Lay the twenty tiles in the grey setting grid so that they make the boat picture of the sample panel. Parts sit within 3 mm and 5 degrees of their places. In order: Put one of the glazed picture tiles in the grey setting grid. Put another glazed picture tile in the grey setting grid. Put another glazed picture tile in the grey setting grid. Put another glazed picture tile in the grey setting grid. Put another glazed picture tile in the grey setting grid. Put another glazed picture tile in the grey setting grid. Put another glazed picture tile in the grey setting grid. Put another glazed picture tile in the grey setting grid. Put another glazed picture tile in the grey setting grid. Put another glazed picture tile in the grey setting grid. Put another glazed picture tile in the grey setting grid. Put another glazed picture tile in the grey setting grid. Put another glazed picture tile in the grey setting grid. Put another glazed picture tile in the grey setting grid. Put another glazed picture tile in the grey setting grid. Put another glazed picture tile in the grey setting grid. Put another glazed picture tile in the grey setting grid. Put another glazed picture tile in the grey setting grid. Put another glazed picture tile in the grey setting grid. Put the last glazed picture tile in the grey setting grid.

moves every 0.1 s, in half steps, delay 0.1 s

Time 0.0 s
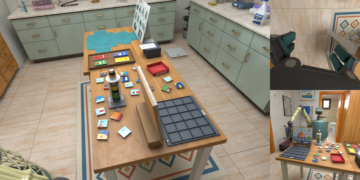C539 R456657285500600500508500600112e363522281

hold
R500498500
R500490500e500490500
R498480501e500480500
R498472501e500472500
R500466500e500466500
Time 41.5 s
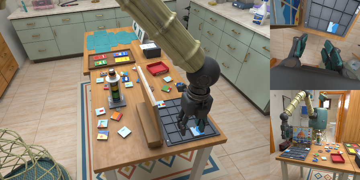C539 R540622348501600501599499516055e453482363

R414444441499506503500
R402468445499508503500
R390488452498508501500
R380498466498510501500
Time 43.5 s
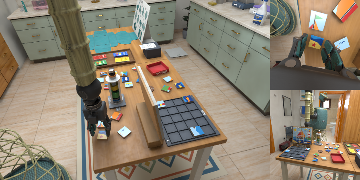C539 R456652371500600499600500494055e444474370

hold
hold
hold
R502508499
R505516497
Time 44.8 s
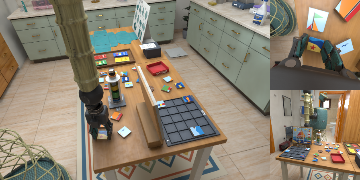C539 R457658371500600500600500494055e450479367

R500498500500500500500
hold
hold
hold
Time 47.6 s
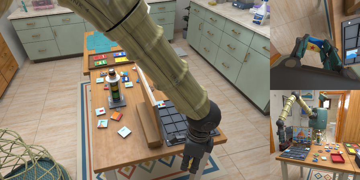C539 R549646336499600500521501598045e467499329

R576496601502458499500
R567498607501462497500
R562498610501466497500
R551500600502472499500
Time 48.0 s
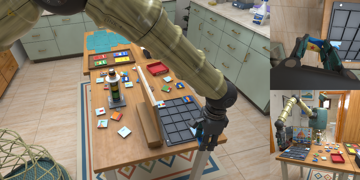C539 R563645355499600499495501600045e473511339

R540504586502478499500
R527512566502484499500
R517520548502490499500
R509522528
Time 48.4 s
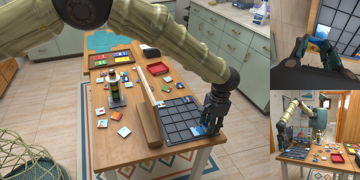C539 R571647371499600499480501598045e476521347

R502516513
R498508504502500499500
R498502501
R498500501
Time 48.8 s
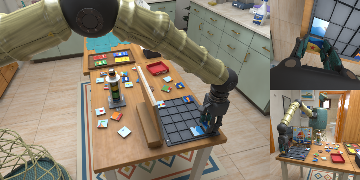C539 R572651373500600500479500598045e477524348

hold
hold
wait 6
R497496502
hold
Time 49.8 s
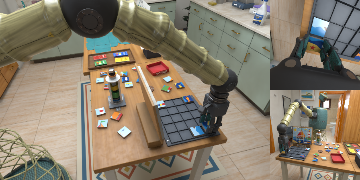C539 R572651374500600500479500598045e477523348

hold
hold
R499504498
R499508498
R499512498
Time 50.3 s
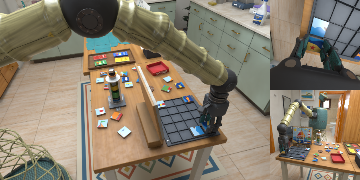C539 R572652373500600500479500598045e477524348

R500512500
R498512501
R498510501
hold
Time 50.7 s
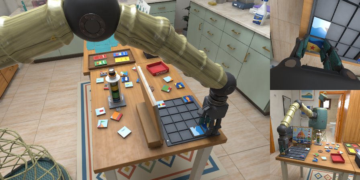C539 R572655373500600500479500598045e478526349

R498500501
hold
hold
R498498501500500500510
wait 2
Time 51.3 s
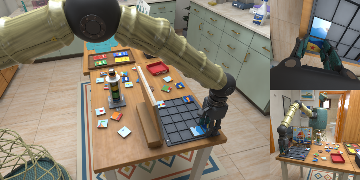C539 R572655373500600500479500598053e478527349

hold
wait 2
R497488499
R493472500
R485448503
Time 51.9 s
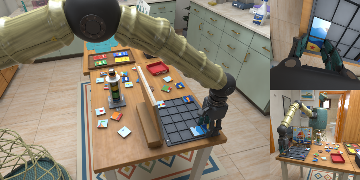C539 R572654373500600500479500598055e477524348

R470428505
R449412507
R429404508500502500500
R418398510498504501500e442384485
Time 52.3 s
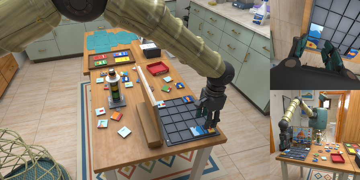C539 R564638374500600501479499598055e470505346

R414396511498504501500
R415398512498504501500
R417400511
R417398511499504503500
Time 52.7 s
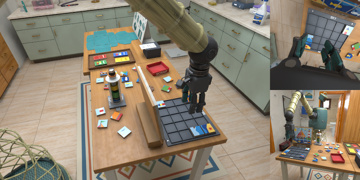C539 R546617376501600500482500598055e455481343

R416398510499504503500
R416402510499504503500
R418412510498506501500
R415436512e428438492
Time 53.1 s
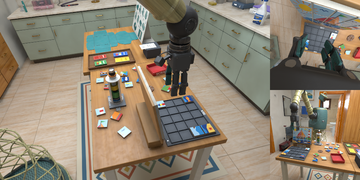C539 R528596378501600500485500599055e437462342

R409460514499504503500e434448493
R394480514499506503500e431450504
R381494515499508503500
R384502516499508503500
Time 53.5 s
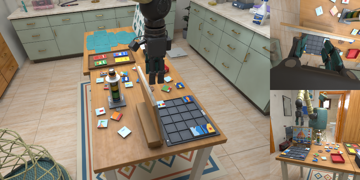C539 R507588381501600500489500599055e422451342

R397512514
R416536510500504500500
R433562508500504500500
R437586510499504503500
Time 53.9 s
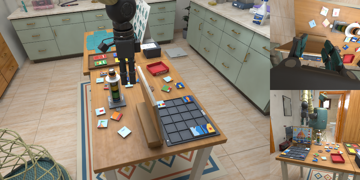C539 R485596384501600500494500600055e414447347

R437602510
R436610508500502500500
R436610508500504500500
R433608508
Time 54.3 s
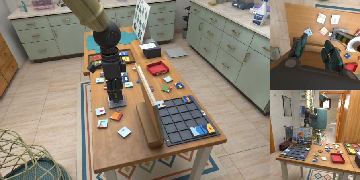C539 R473616386500600500496500600055e423454360

R436606508
R441602508502502499500
R447592506
R458578506
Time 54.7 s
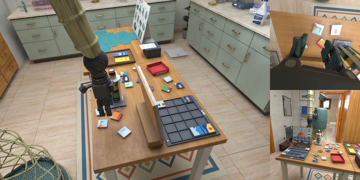C539 R460639387500600500497500600055e434466374

R469562504
R481542503
R491524501
R496510501500502500500
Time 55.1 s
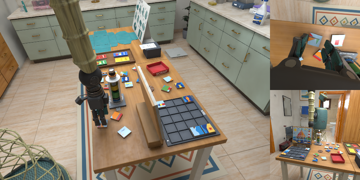C539 R454651388500600500497500600055e440474381

R497502499
hold
hold
hold
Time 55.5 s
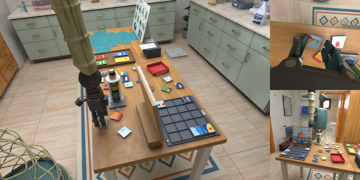C539 R454652388500600500498500600055e440475381

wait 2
R501500502
hold
R500502500
hold
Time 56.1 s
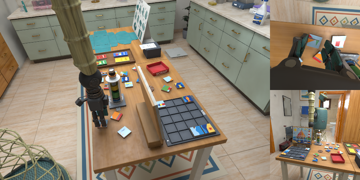C539 R454653388500600500498500600055e440475381

hold
R498506497
R498514494500498500500
R499520496
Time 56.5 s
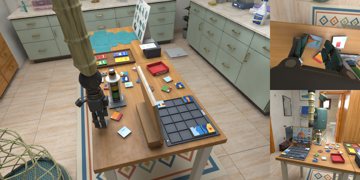C539 R453654387500600500498500600055e442476381

R500520500
R498514501
R498508501
hold
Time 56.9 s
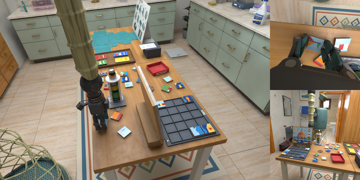C539 R454657387500600500497500600055e444480383

R500500500
R500498500500500500475
hold
hold
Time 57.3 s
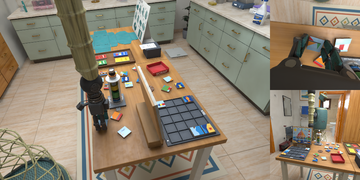C539 R454657387500600500498500600045e444479382

hold
hold
hold
R500486500
R500466500
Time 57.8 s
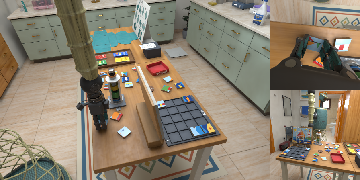C539 R454657387500600500498500600045e443479382

R507438500500496500500
R519412500500492500500
R539394501500484500500
R552388502500476500500e444426415
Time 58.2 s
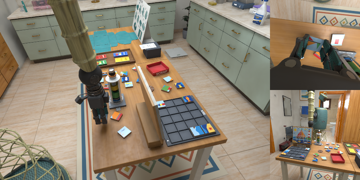C539 R458639387501600500491500600045e433464372

R559386502498470501500
R560384501498466501500
R560384501500462500500
R560384501500458500500
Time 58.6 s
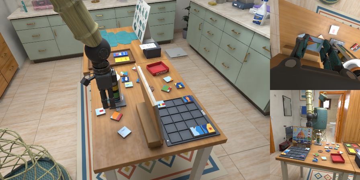C539 R470617388500600500470500595045e422452351

R560386504500456500500
R563388505500454500500
R559404502500454500500
R562422503500452500500
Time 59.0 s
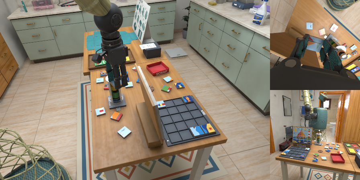C539 R483592388500600500440500580045e418449331

R574454504500440500500e546534434
R594480505500426500500e574556438
R610498504500416500500e592574443
R615504504499416498500e591582453
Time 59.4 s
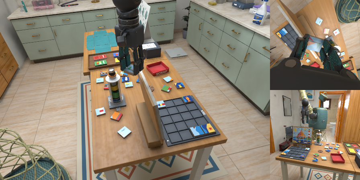C539 R500583388499600500409499542045e432460318

R600512504501428497500e579576470
R580526505502444499500
R555556504501464497500
R538588504501478497500
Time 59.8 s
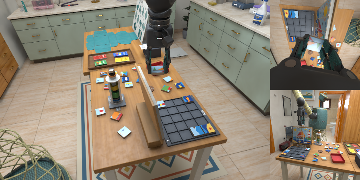C539 R521588389499600500400499494045e447475314

R527612504502486499500
R519628504502490499500e555562522
R516630502501492497500e552564525
R513632501502494499500e550566529
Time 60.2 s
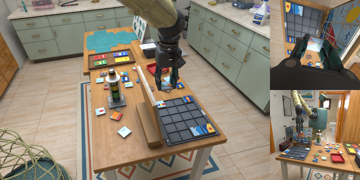C539 R527612389499600500401499484045e458488319

R512628504502494499500e548568533
R511624502e545568533
R508610502502498499500e537562528
R504586502502498499500e527550523
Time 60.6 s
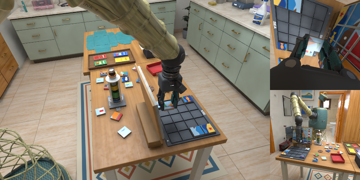C539 R530639389499600499402499480045e468502326

R498558501e516534518
R497532502e509518511
R497512502
R498506501
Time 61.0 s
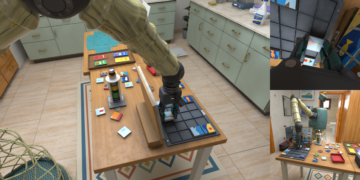C539 R531651389500600500402500479045e471507329

hold
hold
hold
hold
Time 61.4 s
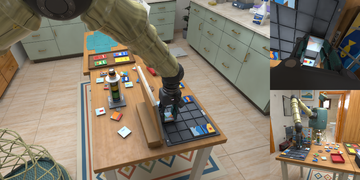C539 R531651389500600500402500479045e471508329

hold
hold
R498498501
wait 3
R497504502
R497508502
R497512502
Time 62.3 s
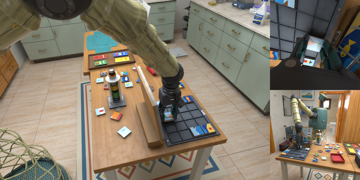C539 R530652389500600500402500479045e471508330

R498514501
R497514499
R497510499
R498504501
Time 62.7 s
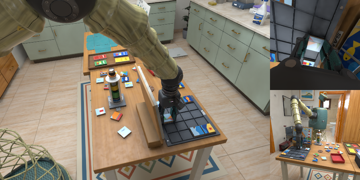C539 R530655389500600500402500479045e472510331

R500500500
hold
hold
R498500501
hold
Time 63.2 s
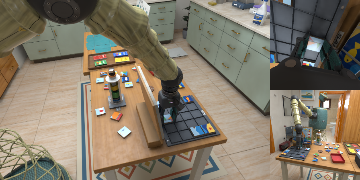C539 R530655389500600500402500479045e472510331

R498500501500500500510
hold
hold
hold
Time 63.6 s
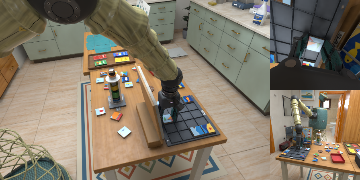C539 R530656389500600500402500479055e472510331

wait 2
R502486503
R508472509500498500500
R514464529500492500500
R517468551500484500500
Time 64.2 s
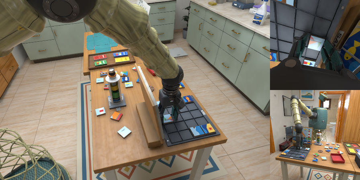C539 R532652391500600500403500478055e471508331

R517482582500470500500
R513494608500456500500
R510500625499444498500
R510502629499436498500e515550574
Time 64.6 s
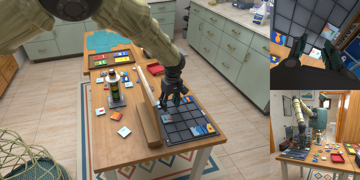C539 R535649410499600500412499453055e474514344

R508502629502436499500e513554575
R509504620502442499500e507550577
R508506604502454499500
R505510585502466499500
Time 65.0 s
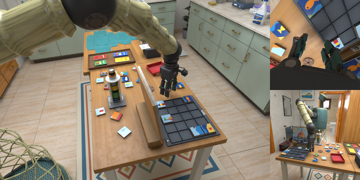C539 R538649437500600499441499420055e476525361

R503514556502480499500
R502514529502492499500
R500508512502496499500
R499500503
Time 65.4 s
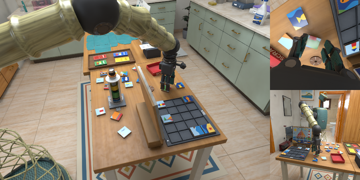C539 R538653447500600500452499412055e475530367

hold
hold
hold
R499506503500504500500
